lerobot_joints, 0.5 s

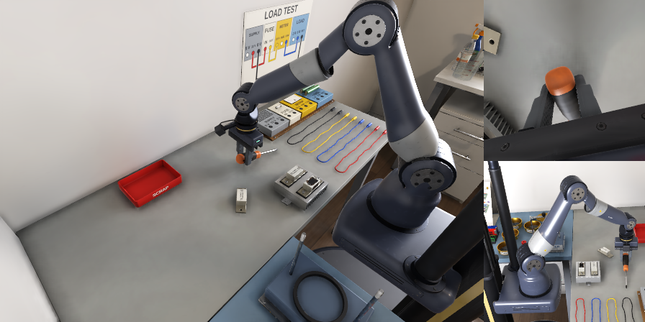R joints -21 43 84 -1 54 -63, 507 166 46, 0 -2 -100, 100 -9 0, 29. Torso joints 451. Base. Camera 51 693 637, 50 -57 -65, -72 -69 5
{"j1.pos": -20.8, "j2.pos": 42.8, "j3.pos": 83.8, "j4.pos": -1.4, "j5.pos": 53.7, "j6.pos": -63.0, "grip.pos": 27, "t1.pos": 451.5, "forward.pos": 0.0, "left.pos": 0.0, "turn_left.pos": 0.0}

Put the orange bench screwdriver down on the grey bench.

{"j1.pos": -21.0, "j2.pos": 46.1, "j3.pos": 84.2, "j4.pos": -0.4, "j5.pos": 49.5, "j6.pos": -63.2, "grip.pos": 0, "t1.pos": 451.3, "forward.pos": 0.1, "left.pos": 0.0, "turn_left.pos": 0.0}
